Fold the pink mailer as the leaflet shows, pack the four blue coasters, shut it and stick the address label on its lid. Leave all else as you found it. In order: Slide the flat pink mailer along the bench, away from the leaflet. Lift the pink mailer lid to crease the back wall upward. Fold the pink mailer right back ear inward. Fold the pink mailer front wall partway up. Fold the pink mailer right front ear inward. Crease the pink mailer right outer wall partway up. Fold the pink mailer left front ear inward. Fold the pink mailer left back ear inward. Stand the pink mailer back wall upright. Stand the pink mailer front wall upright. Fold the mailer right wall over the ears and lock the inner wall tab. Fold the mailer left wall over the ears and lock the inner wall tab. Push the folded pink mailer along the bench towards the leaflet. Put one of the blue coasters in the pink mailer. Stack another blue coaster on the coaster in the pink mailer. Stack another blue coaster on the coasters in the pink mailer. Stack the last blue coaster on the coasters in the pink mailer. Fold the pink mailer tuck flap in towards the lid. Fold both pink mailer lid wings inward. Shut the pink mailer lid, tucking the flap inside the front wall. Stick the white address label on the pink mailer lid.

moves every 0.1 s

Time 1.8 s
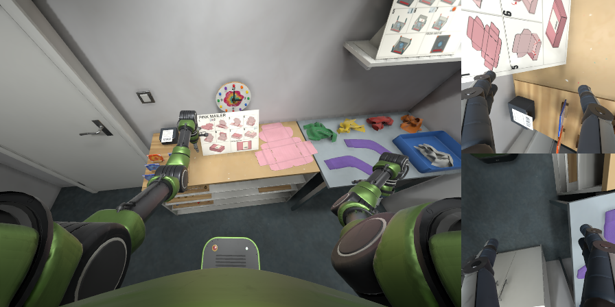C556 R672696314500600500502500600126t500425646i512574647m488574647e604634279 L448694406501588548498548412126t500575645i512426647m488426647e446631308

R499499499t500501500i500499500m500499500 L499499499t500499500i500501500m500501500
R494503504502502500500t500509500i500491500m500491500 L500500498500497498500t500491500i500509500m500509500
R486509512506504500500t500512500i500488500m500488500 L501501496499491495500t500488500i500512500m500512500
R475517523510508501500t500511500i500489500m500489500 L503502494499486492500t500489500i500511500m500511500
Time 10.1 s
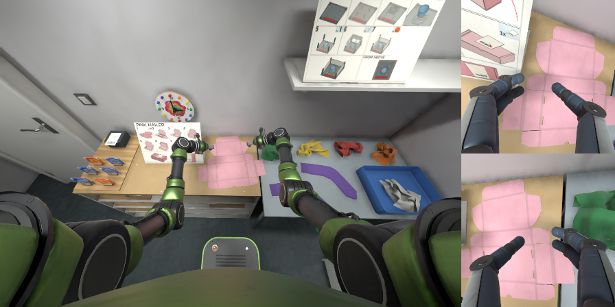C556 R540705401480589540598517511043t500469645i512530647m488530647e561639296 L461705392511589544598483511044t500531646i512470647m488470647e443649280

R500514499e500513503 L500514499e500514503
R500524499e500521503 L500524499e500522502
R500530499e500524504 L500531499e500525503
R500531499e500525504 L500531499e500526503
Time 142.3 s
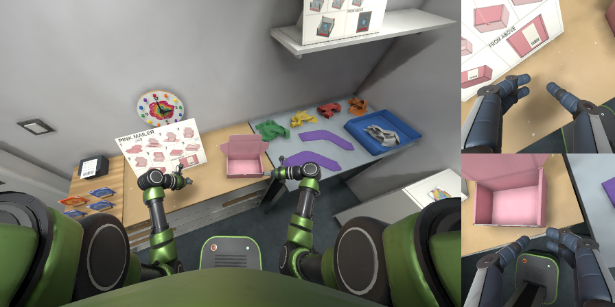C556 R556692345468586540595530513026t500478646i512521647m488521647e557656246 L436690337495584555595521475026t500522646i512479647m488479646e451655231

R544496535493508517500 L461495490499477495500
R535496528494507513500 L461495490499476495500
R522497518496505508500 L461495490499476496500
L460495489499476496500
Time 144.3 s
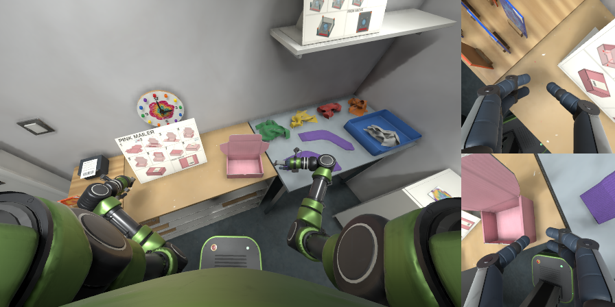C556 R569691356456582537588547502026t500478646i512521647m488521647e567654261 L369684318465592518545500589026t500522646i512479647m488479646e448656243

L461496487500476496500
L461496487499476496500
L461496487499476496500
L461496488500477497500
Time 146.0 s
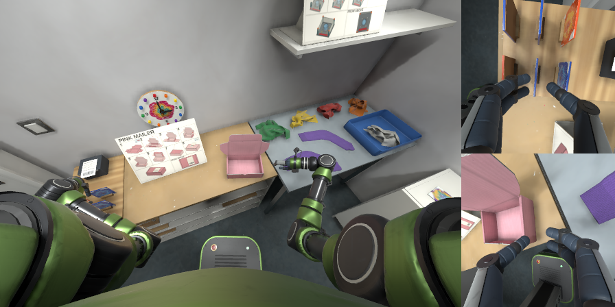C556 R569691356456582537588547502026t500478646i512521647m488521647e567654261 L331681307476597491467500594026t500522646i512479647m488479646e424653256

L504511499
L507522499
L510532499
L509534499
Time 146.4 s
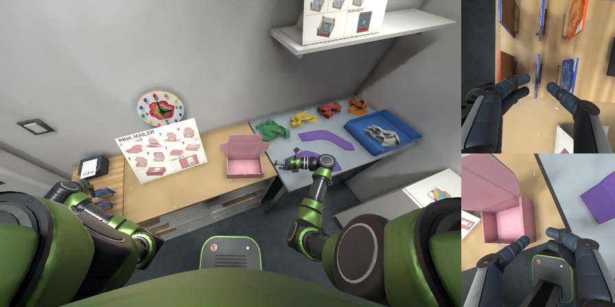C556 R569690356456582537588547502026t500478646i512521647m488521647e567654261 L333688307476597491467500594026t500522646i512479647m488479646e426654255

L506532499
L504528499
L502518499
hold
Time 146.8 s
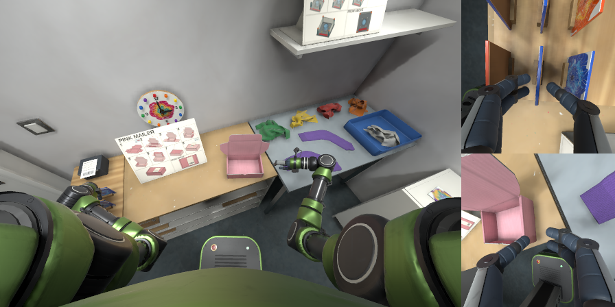C556 R569690356456582537588547502026t500478646i512521647m488521647e567654261 L334697307476597491467500594026t500522646i512479647m488479646e429654254

hold
hold
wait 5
Lt500495500i500505500m500505500
hold
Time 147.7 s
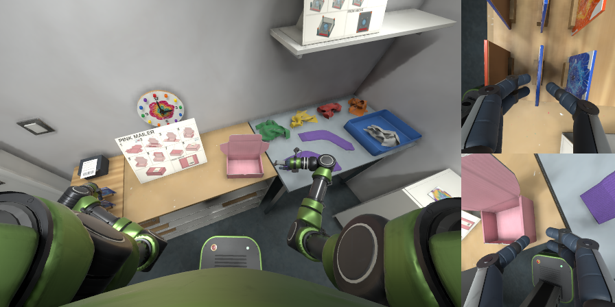C556 R569690356456582537588547502026t500478646i512521647m488521647e567654261 L334697307476597491467500595022t500520646i512481647m488481647e429654254

L500499499t500495500i500505500m500505500
Lt500495500i500505500m500505500
Lt500495500i500505500m500505500
Lt500495500i500505500m500505500
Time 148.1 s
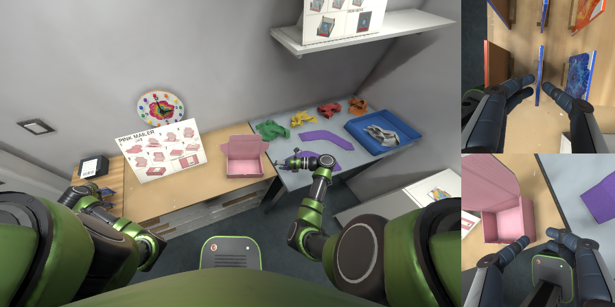C556 R569690356456582537588547502026t500478646i512521647m488521647e567654261 L334697307476597491467500595012t500515646i512486647m488486647e429654254

Lt500495500i500505500m500505500
Lt500495500i500505500m500505500
Lt500495500i500505500m500505500
Lt500499500i500501500m500501500
Lt500493497i500505498m500505498
Lt500487493i500510495m500509495
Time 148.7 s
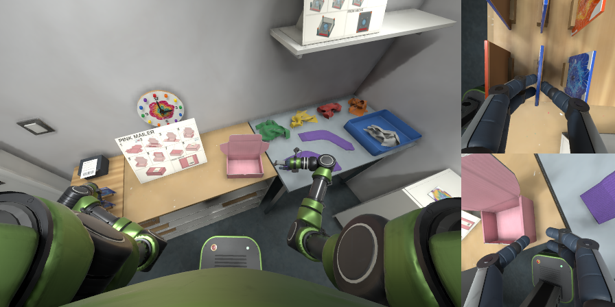C556 R569691356456582537588547502026t500478646i512521647m488521647e567654261 L334697307476597491467500595002t500510646i512491647m488491647e429654254

Lt500483491i500513494m500512494
Lt500485492
Lt500485493i500513494m500513495
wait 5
L501485499
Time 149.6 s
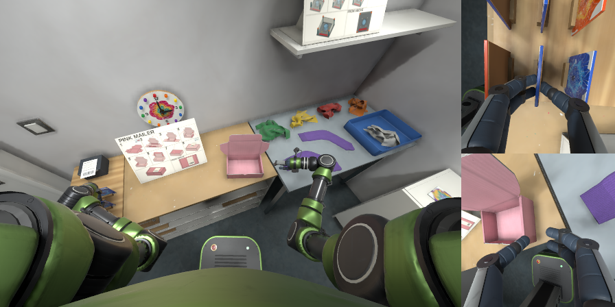C556 R569690356456582537588547502026t500478646i512521647m488521647e567654261 L334697306476597491467500594001t500509645i512491647m488491647e429654254

L503472500500501500500
L517465505502504498500
L534469511504508496500
L551478517507512493500
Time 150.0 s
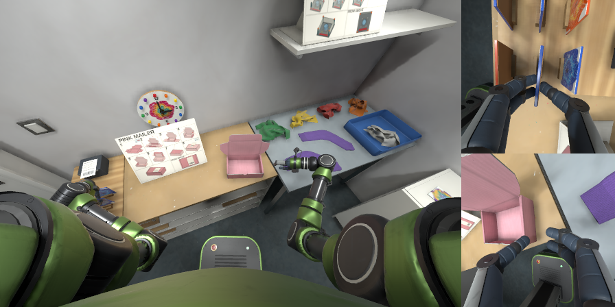C556 R570690356456582537588547502026t500478646i512521647m488521647e567654261 L339688308477597494471499596001t500509645i512491647m488491647e430654254

L560485520508515492500
L563490522509516492500
L565492523509516492500
L565493523509516491500
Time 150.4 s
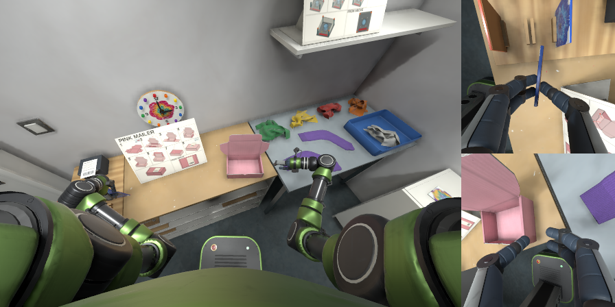C556 R569691356456582537588547502026t500478646i512521647m488521647e567654261 L359684316485599506487492599001t500509645i512491647m488491647e438656250

L565492523509516491500
L565492523509516491500
L565492523509517492500
L565492523509517492500
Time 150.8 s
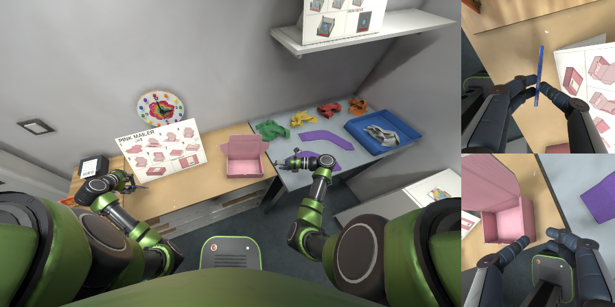C556 R569691356456582537588547502026t500478646i512521647m488521647e567654261 L381681324497598518504482598001t500509645i512491647m488491647e446656245

L565493523509517492500
L565493523509517491500
L565493523509517491500
L565493522509517492500
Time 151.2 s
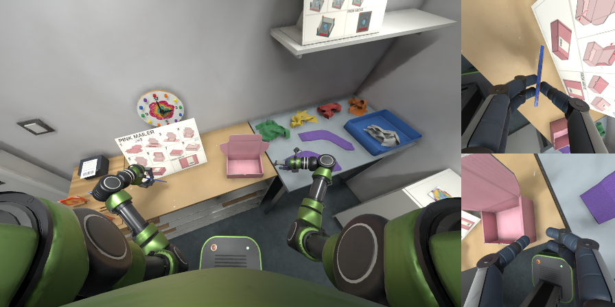C556 R569691356456582537588547502026t500478646i512521647m488521647e567654261 L403679332510596526521472594001t500509645i512491647m488491647e450656240

L565494522509517492500
L565495522509517493500
L566496522509517492500
L566497521510517493500
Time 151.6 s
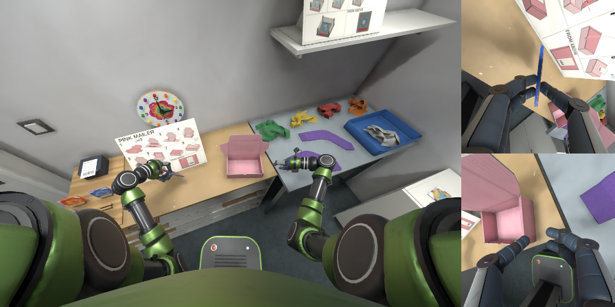C556 R569691356456582537588547502026t500478646i512521647m488521647e567654261 L425677339523592532536461585000t500509645i512491647m488491647e451656237

L566498521510517493500
L566499520510517493500
L566500520510518494500
L567502520510518494500
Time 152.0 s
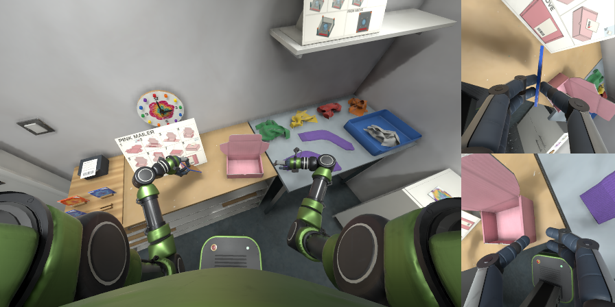C556 R569691356456582537588547502026t500478646i512521647m488521647e566654261 L447677346536586536549450572000t500509645i512491647m488491647e449656235

L567503519510518495500
L567505518510518495500
L567507518510518495500
L567510517510518495500
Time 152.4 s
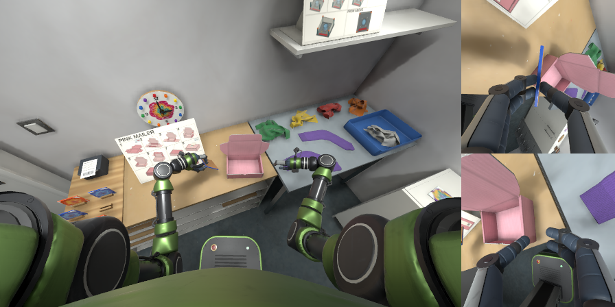C556 R569691356456582537588547502026t500478646i512521647m488521647e566654261 L470678353548580536559440554000t500509645i512491647m488491647e447656238

L567511516510517496500
L566514515510517497500
L566515514510517498500
L566519512510518498500
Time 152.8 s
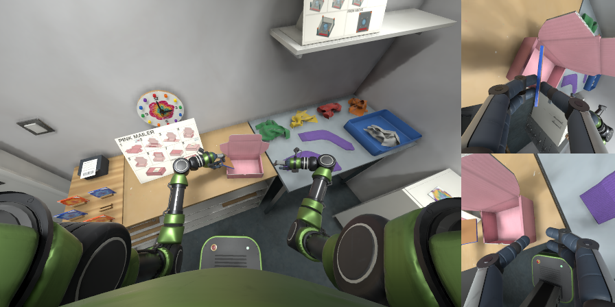C556 R569691356456582537588547502026t500478646i512521647m488521647e566654261 L492682358558575534566433535000t500509645i512491647m488491647e446656246

L566521511510518498500
L565524510510517499500
L562525509510516499500
L553523507509514500500
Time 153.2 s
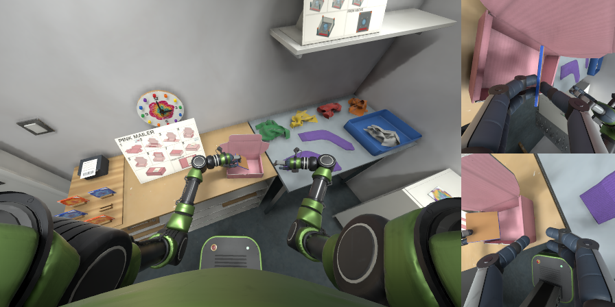C556 R569691356456582537588547502026t500478646i512521647m488521647e566654261 L514690361565570529570430514001t500509645i512491647m488491647e448655258

L542519504508511500500
R499499499 L525511502505507500500
L512505500m500513494
hold
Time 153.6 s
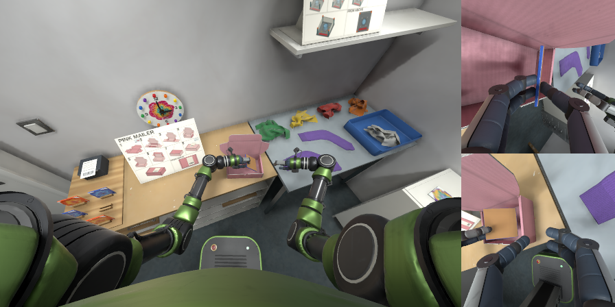C556 R569691356456582537588547502026t500478646i512521647m488521647e566654261 L525695362567569527571429502000t500509645i512491647m488491647e451654264

hold
hold
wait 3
L498500500
hold
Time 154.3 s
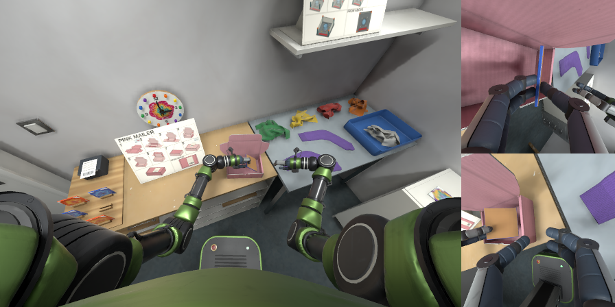C556 R569691356456582537588547502026t500478646i512521647m488521647e566654261 L525695362568568527571429502000t500509645i512491647m488491647e451654265

hold
hold
hold
L499508499
L500517499
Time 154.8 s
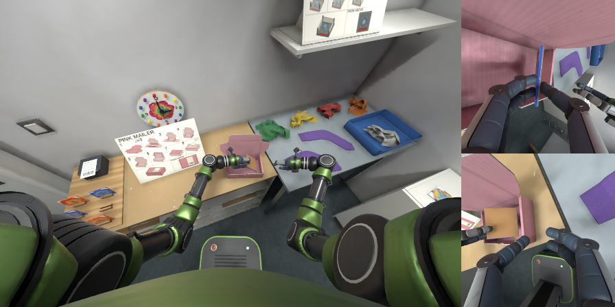C556 R569691356456582537588547502026t500478646i512521647m488521647e566654261 L525696362568568527571429502000t500509645i512491647m488491647e451654265

L500524500
L500523500
L499516500t500486494i500514494
hold
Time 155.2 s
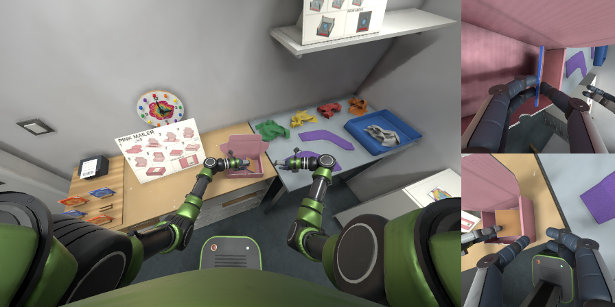C556 R569691356456582537588547502026t500478646i512521647m488521647e566654261 L525703363568568527571429502000t500509645i512491647m488491647e452653267

hold
hold
hold
L497508499500500507500t500493497i500507497m500507497
L493516499500500515500t500500499i500501500m500501500
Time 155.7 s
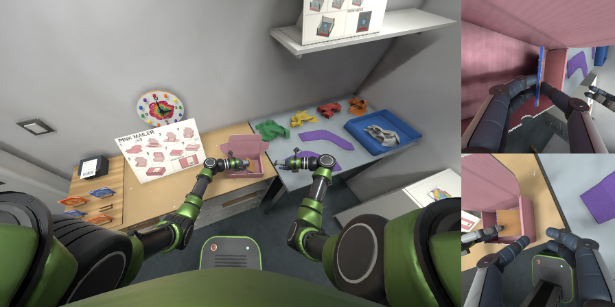C556 R569691356456582537588547502026t500478646i512521647m488521647e566654261 L525705363567569527572430502001t500509645i512492647m488492646e452653267

L490521499500500521500t500502500i500499500m500498500
L488520498499500523500t500503500i500498500m500497500
L484512498499500522500t500504500i500497499m500496499
L479500498499500521500t500508500i500494498m500492499
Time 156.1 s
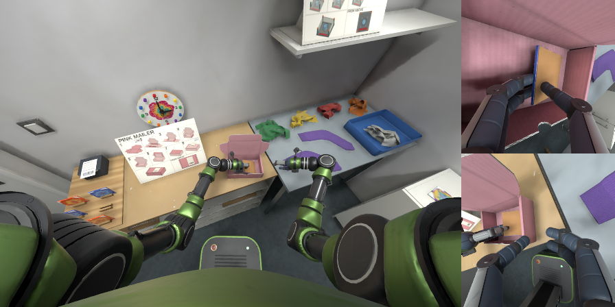C556 R569691356456582537588547502026t500478646i512521647m488521647e566654261 L521712362548584527586450502009t500513645i512486648m488488647e453653267

L477481498499498519500t500511500i500491498m500490500
L476464496499495517500t500510500i500492498
L468454493498489513500t500504500i500495500
L457453489496484509500i500499500
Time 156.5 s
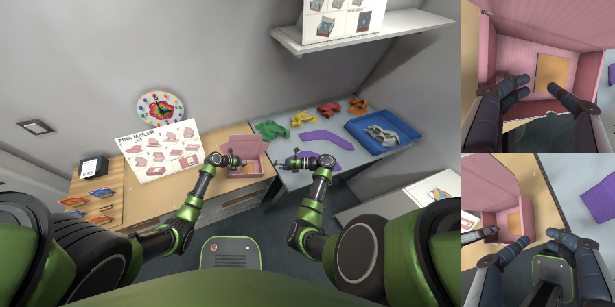C556 R569691356456582537588547502026t500478646i512521647m488521647e566654261 L512703362529592527595468507028t500524645i512478646m488479647e452654263

L447457487496481505500i500501501
L442461487496480503500t500499500
L438466486496479503500
L436471486496479503500
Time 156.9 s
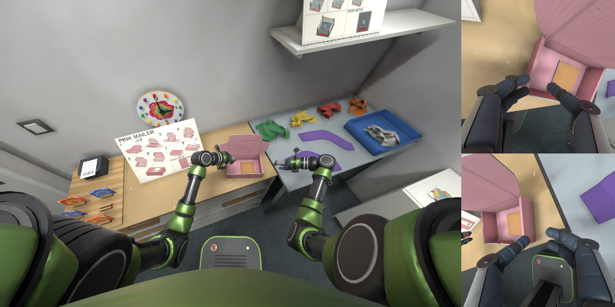C556 R569691356456582537588547502026t500478646i512521647m488521647e566654261 L494690358518594528592473529027t500522645i512479647m488479647e448656254

L434476486496479503500
L433480486497479503500
L432484486497479503500
L431487485497479503500
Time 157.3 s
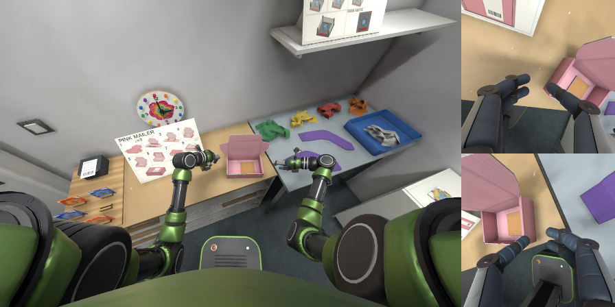C556 R569691356456582537588547502026t500478646i512521647m488521647e566654261 L472682354509596528583478551026t500522645i512479647m488479647e445656246

L430490485497480503500
L430493486497480502500
L430496486497481502500
L430498486497481502500
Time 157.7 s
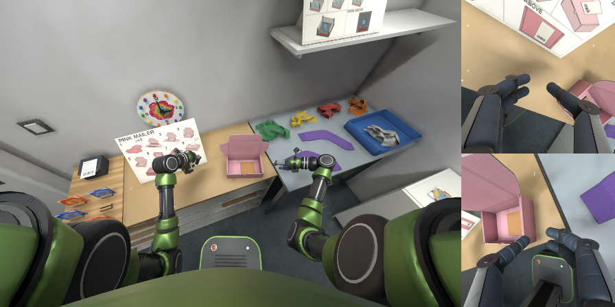C556 R569691356456582537588547502026t500478646i512521647m488521647e566654261 L449679349500597525569481570026t500522645i512479647m488479647e446656241

L429499486497481503500
L429500486497481503500
L429502486497481503500
L429502486497481503500
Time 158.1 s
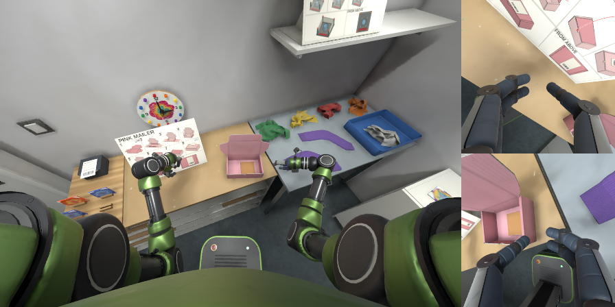C556 R569691356456582537588547502026t500478646i512521647m488521647e566654261 L428679345494597522555485582026t500522645i512479647m488479647e447656241

L429504486497482502500
L429504486498482502500
L429504486498482502500
L430504486497482503500
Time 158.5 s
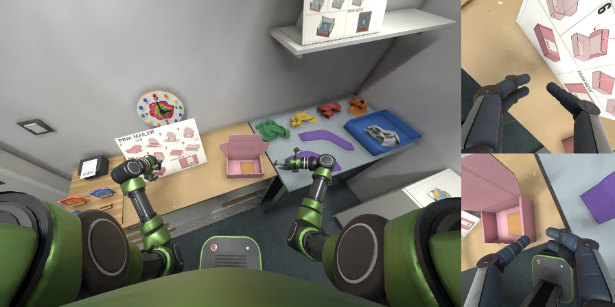C556 R569691356456582537588547502026t500478646i512521647m488521647e567654261 L402680340487598517534488593026t500522645i512479647m488479647e446656245

L430504486497482503500
L430504486497482503500
L429503486497482503500
L429502486497482503500
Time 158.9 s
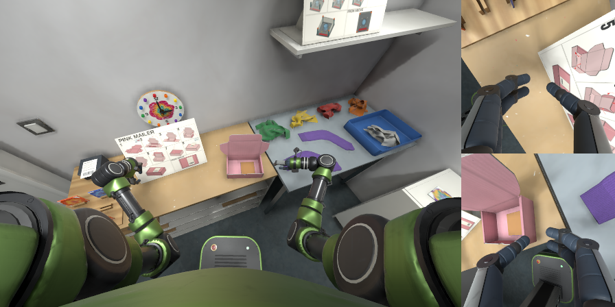C556 R569691356456582537588547502026t500478646i512521647m488521647e567654261 L378682336482598510514492599026t500522645i512479647m488479647e440656251

L430502485497482503500
L430501485497482503500
L430500484497482503500
L430499484497482502500
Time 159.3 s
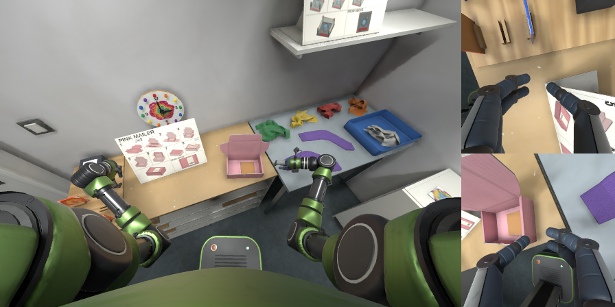C556 R569691356456582537588547502026t500478646i512521647m488521647e567654261 L355683331478598502494496600026t500522645i512479647m488479647e430654258

L431497484497482503500
L433495485497482503500
L442494487497485503500
L455494489498488502500
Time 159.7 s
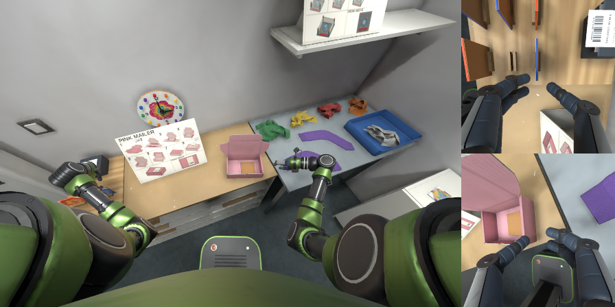C556 R569690356456582537588547502026t500478646i512521647m488521647e567654261 L332682326476597494474499596026t500522645i512479647m488479647e418650264

L473496492
L487497495499496501500
hold
hold
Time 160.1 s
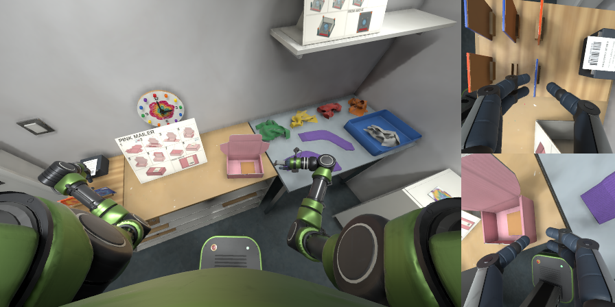C556 R569690356456582537588547502026t500478646i512521647m488521647e567654261 L325681324476597491467500594026t500522645i512479647m488479647e414648266

hold
hold
hold
L502499499
L503499499
